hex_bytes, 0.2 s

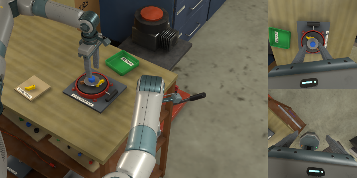R 59 1120 855, 0 100 0, 13 0 -99, 128. L -162 1263 1360, 1 100 0, -41 0 -91, 56. Base. Camera 1382, 1 71 70, 100 -1 0

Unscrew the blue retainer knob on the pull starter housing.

8048038028008008000007F28048467F580EB948F8800800800
